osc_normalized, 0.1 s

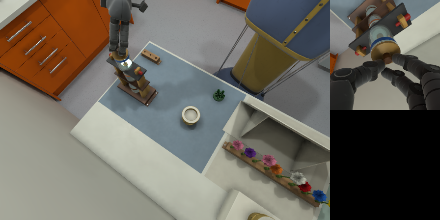R 772 -324 336, 47 3 -88, 37 90 23, 1, tips 0 -11 177, 15 22 179, -15 3 177. Base. Camera 885 101 782, -18 -27 -94, -76 65 -4

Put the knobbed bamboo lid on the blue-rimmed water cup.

[0.003, 0.010, 0.006, 0.000, 0.000, 0.000, 0.93, 0.000, -0.009, 0.001, 0.000, 0.008, 0.001, 0.000, 0.009, 0.000, 0.000, 0.000, 0.000]
